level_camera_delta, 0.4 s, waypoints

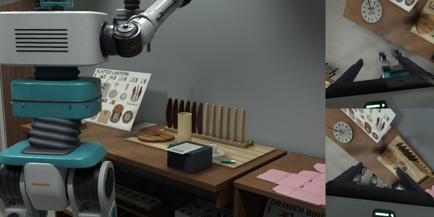R -129 86 1773, 0 100 0, 99 0 -14, 128. L -479 103 1672, 0 100 0, 99 0 -14, 128. Base. Camera 482, 0 19 98, 100 0 0

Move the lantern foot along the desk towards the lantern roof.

R500500500 L505542580500502500460 B500500500
